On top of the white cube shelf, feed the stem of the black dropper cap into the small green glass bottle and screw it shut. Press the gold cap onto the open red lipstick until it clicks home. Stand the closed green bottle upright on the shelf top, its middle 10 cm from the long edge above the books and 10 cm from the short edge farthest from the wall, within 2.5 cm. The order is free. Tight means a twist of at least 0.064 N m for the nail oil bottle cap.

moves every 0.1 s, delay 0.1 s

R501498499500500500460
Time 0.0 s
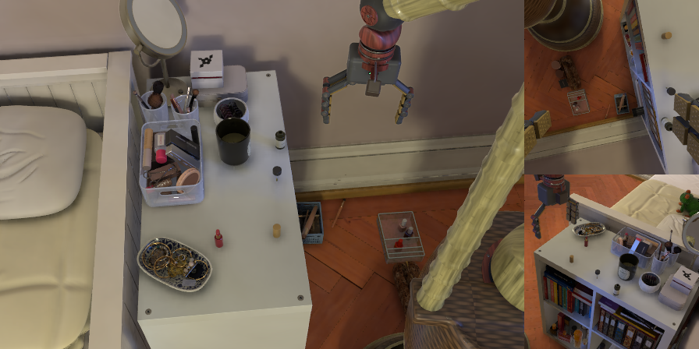C553 R550714444501600500400501510132e605582382

R499501498500498500460
R496505497500494501460
R490512494500486501500
R484519491501478500500
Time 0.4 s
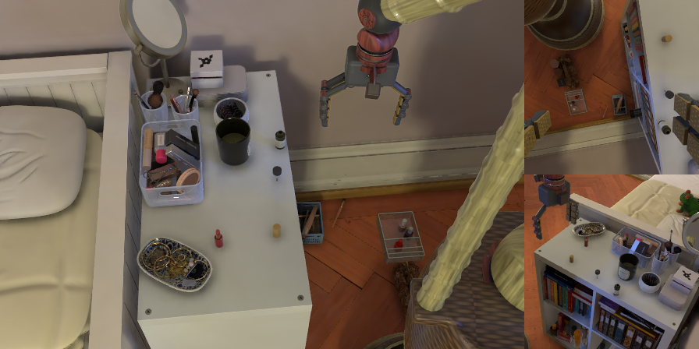C553 R549716444500600500400500504132e604582382

R476529488501470500500
R471537485500463500460
R468541484500458501460
R467541484500457501460
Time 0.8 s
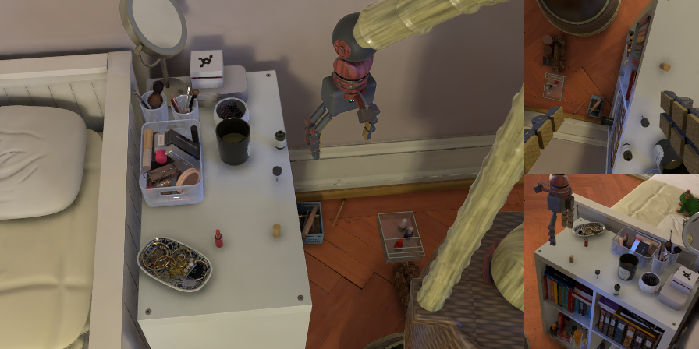C553 R538729439501600500409501459105e595586388

R467541483500457501460
R466541483500456501460
R467542483500456502463
R467543483500457502500
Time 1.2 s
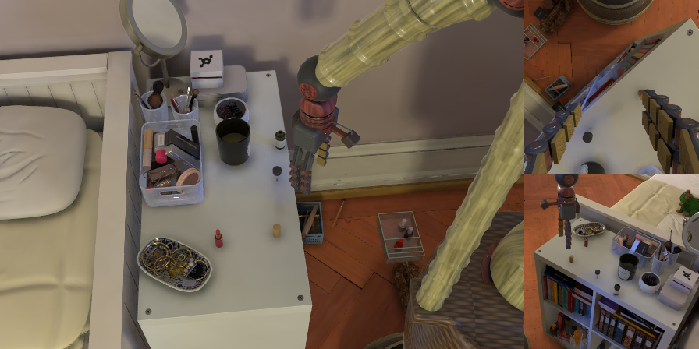C553 R524746433501600500450501413068e579595394

R469545485500460501500
R472547487500465501500
R478547489500472501500
R484545491500479502500
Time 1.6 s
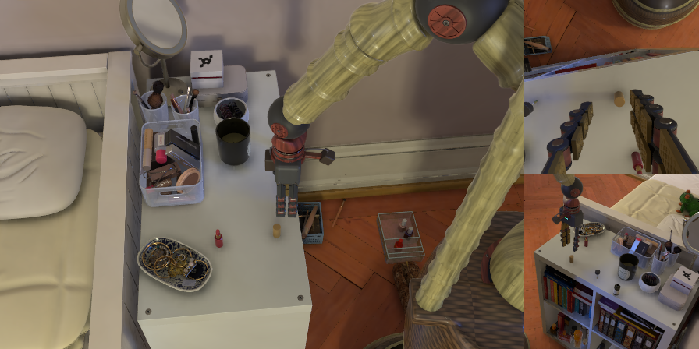C553 R511766427502600500501500400045e563608398

R489535493501486502500
R494524496501492502500
R497511498
R500503499500499501500
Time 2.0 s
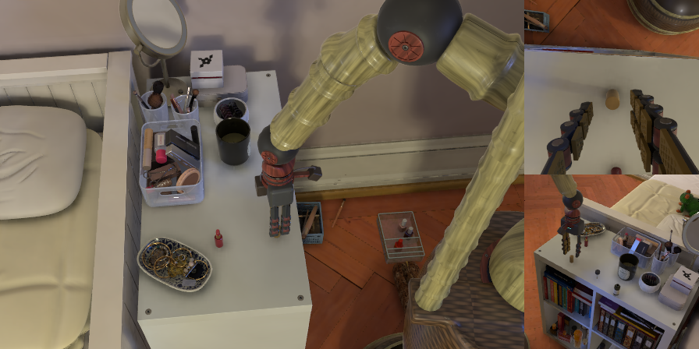C553 R507780425500600500519500402045e553619400

hold
hold
hold
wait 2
R501497499
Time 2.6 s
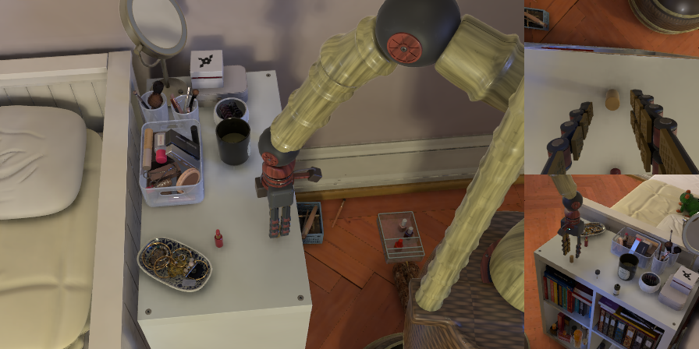C553 R507780425500600500520500402045e552620400

hold
hold
hold
R500501498500500500487
R499505497
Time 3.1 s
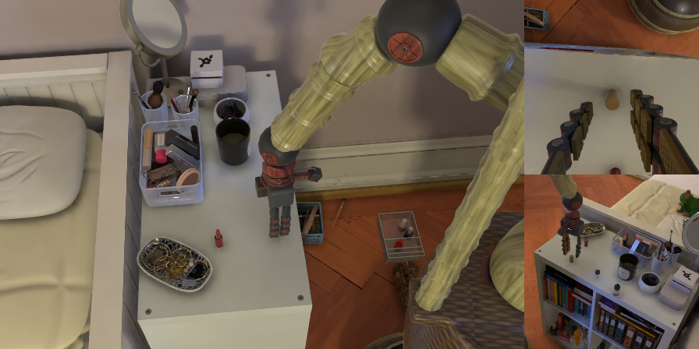C553 R507780425500600500520500402045e552620400

R498510497
R499513498
R500512499
R501508499
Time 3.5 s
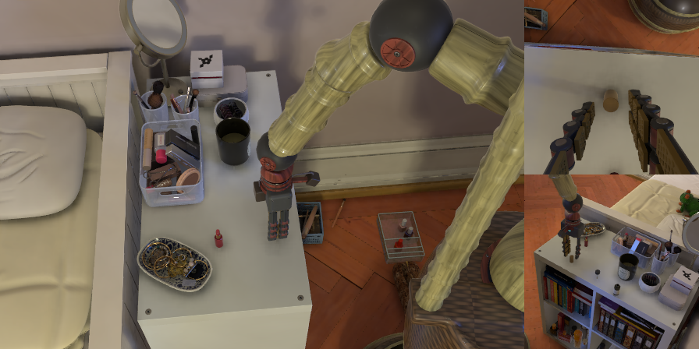C553 R506784425500600500520500402037e550623401

R501503499
hold
R501498499
R501498499500500500476
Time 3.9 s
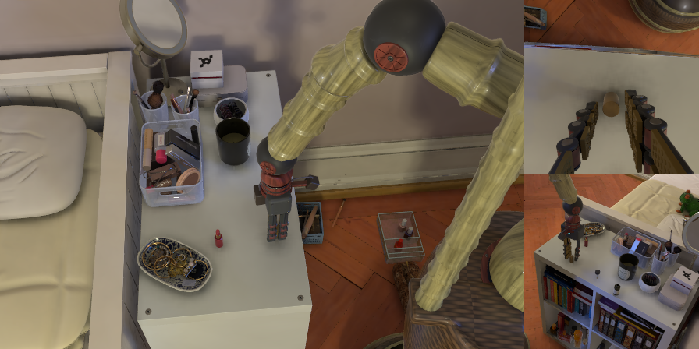C553 R506786425500600500520500402032e549625401

hold
hold
hold
hold
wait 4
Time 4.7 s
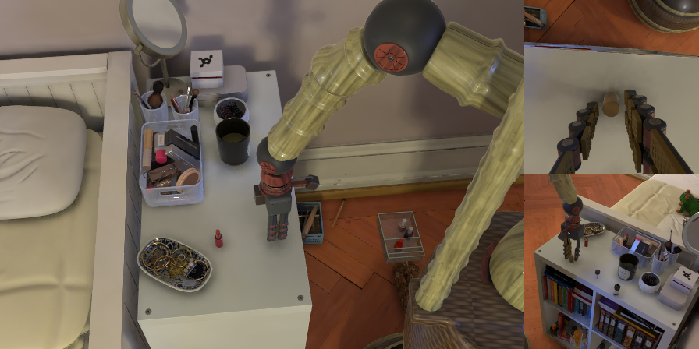C553 R506786425500600500520500402029e549625401

hold
hold
hold
hold
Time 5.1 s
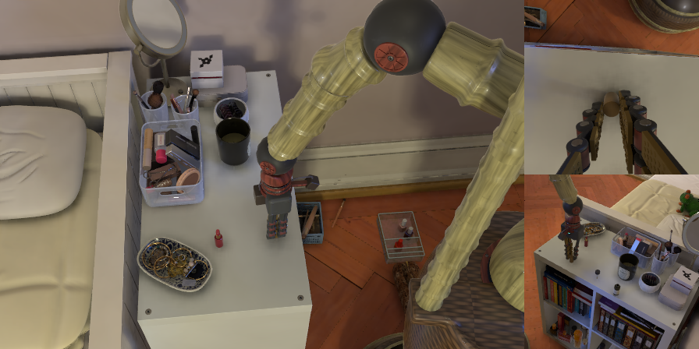C553 R506786425500600500520500402018e549625401

hold
hold
hold
R501493499
R501487499500499500500
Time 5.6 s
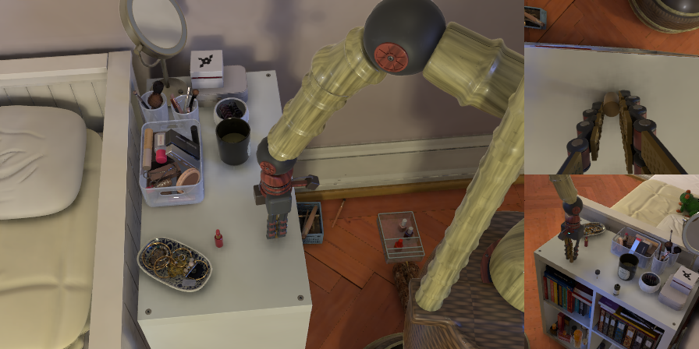C553 R506786425500600500520500402018e549625401

R501475499500497500500
R500465499500495500500
R495460499500491500500
R490464497500487499500
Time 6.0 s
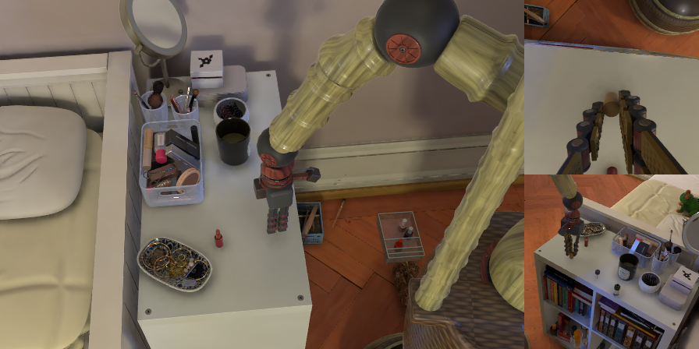C553 R506778425500600500523500403018e553618399

R480475494500482499500
R470487492500477500500
R464496491500474500500
R462499490500472501500
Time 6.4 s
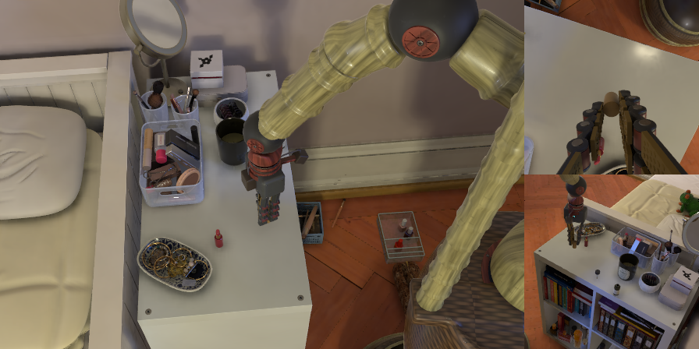C553 R498767423501600500547500411018e553614395

R461499490500471501500
R463499489500471501500
R466498491500474501500
R471499492500478501500
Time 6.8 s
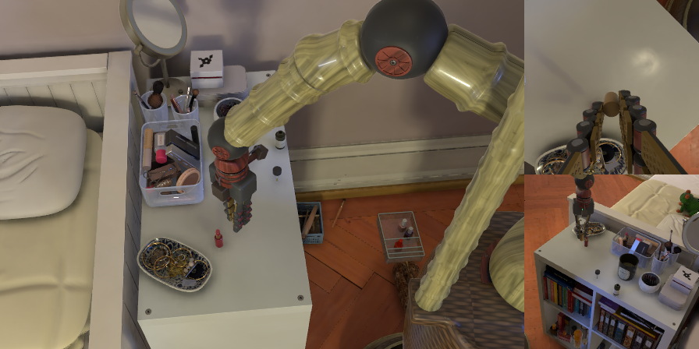C553 R482768419501600500578499437018e546620393

R479499494500485501500
R487499495500491501500
R495498497500495501500
hold
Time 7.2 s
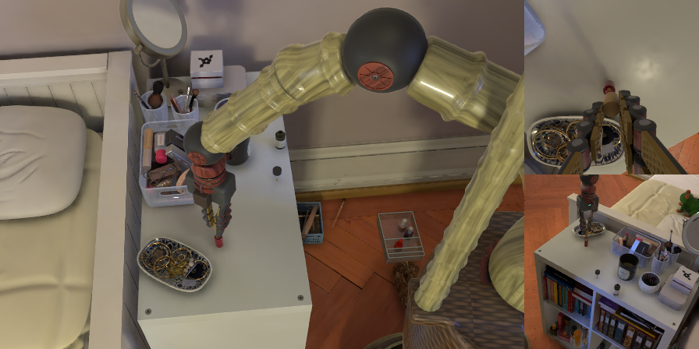C553 R472768417500600500590500457018e541623391

R502498500500500500500
hold
hold
R501502500
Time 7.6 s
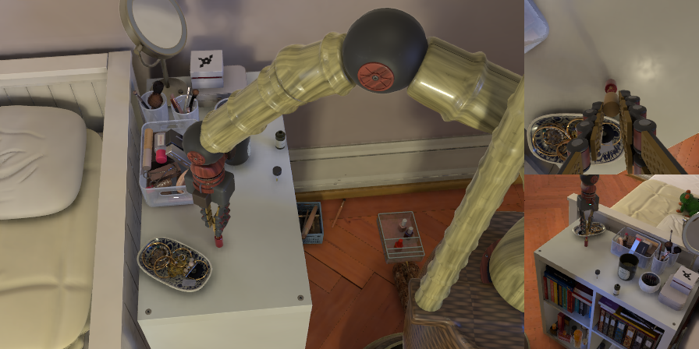C553 R472768417500600500591500459018e541623392

R501505500
R502508500
R501508500
R501508500
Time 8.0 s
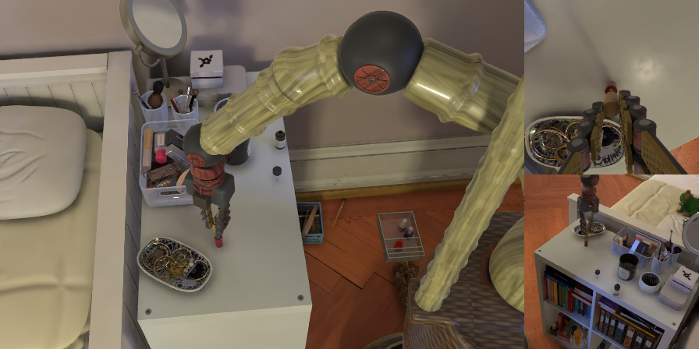C553 R472770417500600500591500459018e540625392

R501506499
R501503499
R501500499
hold
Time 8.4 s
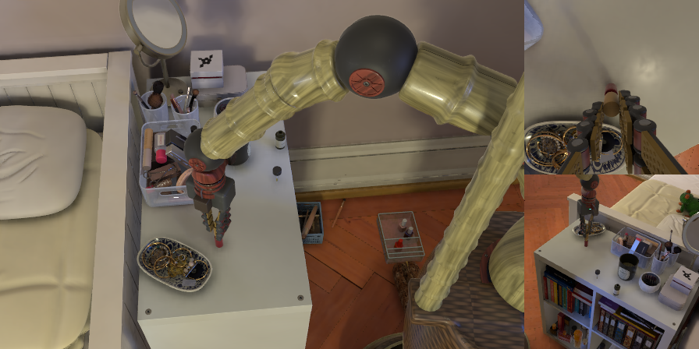C553 R472774417500600500591500459018e539627393

hold
R501502498
R501505498
R501505498
hold
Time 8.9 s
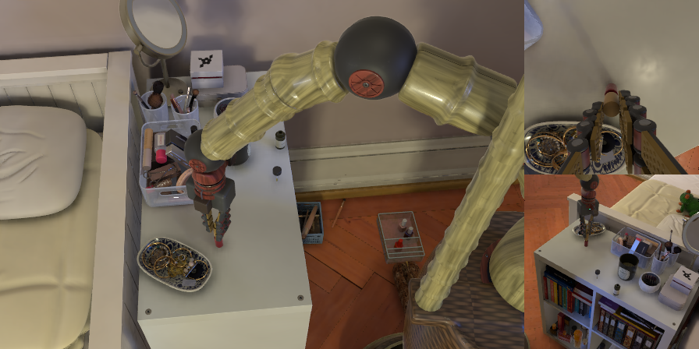C553 R472774417500600500591500459018e539628393

hold
R502503499
R503500499
R503498499
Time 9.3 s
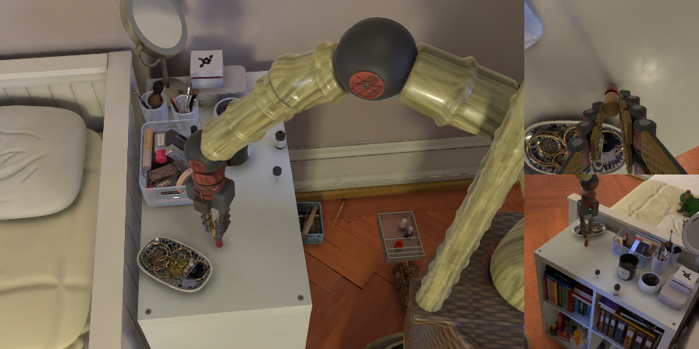C553 R472774417500600500591500459018e538628393

R502496499
hold
hold
hold
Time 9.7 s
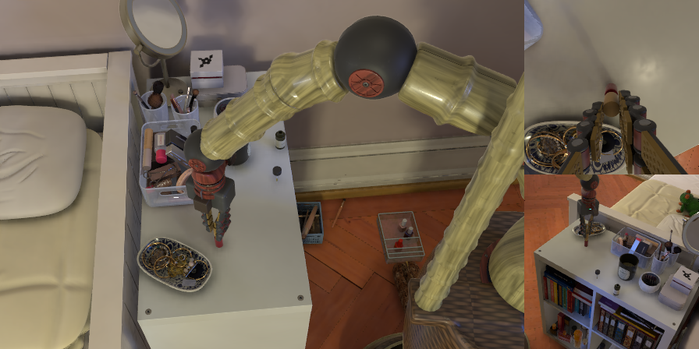C553 R472774417500600500591500459018e539627392

hold
R501502499
R501505499
R501505499
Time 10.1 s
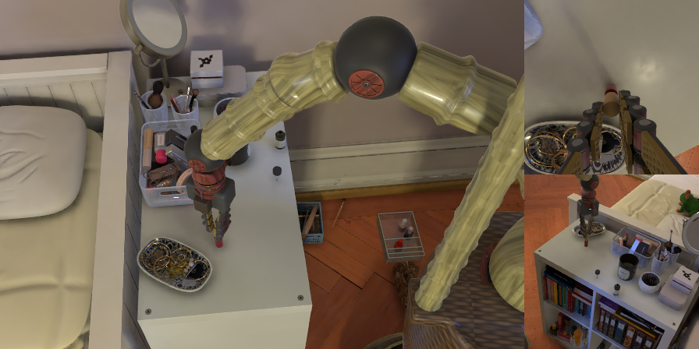C553 R472774417500600500591500459018e539627393

hold
hold
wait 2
R501502499
R501505499
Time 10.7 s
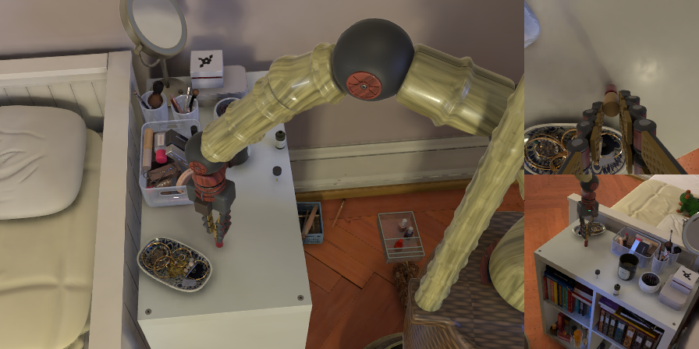C553 R472776417500600500591500459018e538628393

R502505499
hold
hold
R502503498
R503506498
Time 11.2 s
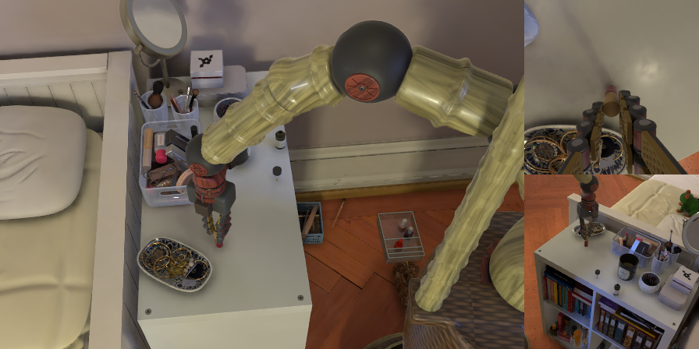C553 R472777417500600500591500459018e538629393

R504508498499500499500
R505511498
hold
hold
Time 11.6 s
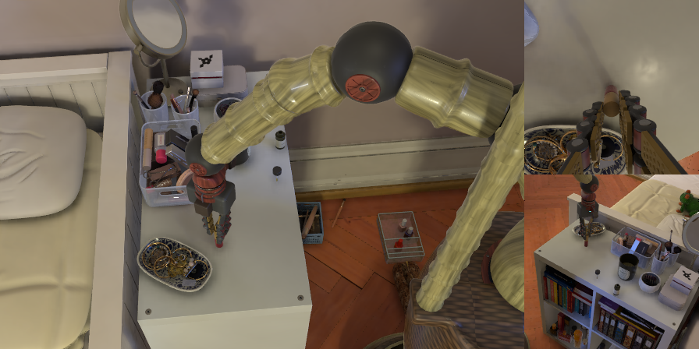C553 R472777417500600500591500459018e537630393

R506514497
R507517497
R507517497499500498500
hold
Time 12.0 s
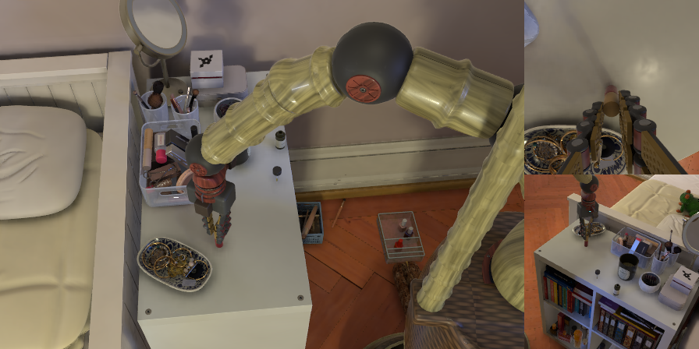C553 R472777417500600500591500459018e537630393

R507517497
hold
R507515497
R505508498500500500500
R502500498500500501500
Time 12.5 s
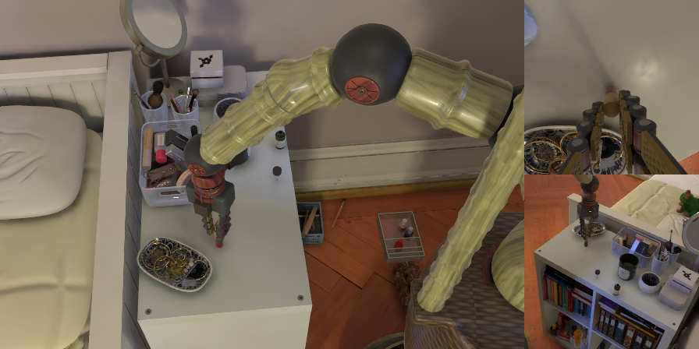C553 R472777417501600500591499459018e537631393

R502495499
R501493499
R502492499
hold
